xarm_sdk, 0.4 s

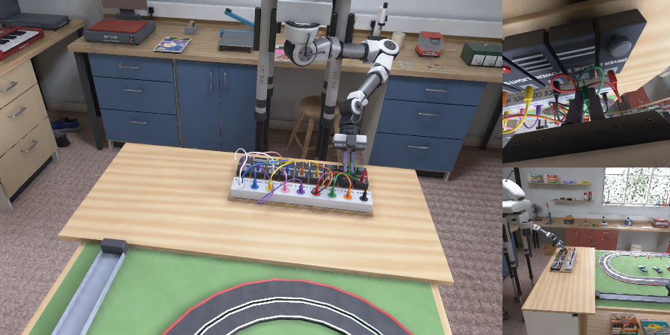R 595 214 81, 70 5 -72, -7 100 0, 12. Base. Camera 1761 23 890, -80 -11 -58, -15 99 2
arm.set_servo_cartesian([595.5, 213.7, 81.1, 179.6, 44.3, -176.3])
arm.set_gripper_position(91)
base.move(0.0, 0.0, 0.0)

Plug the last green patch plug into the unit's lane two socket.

arm.set_servo_cartesian([595.8, 213.4, 71.7, 179.6, 44.2, -176.4])
arm.set_gripper_position(0)
base.move(-0.1, -0.2, 0.0)
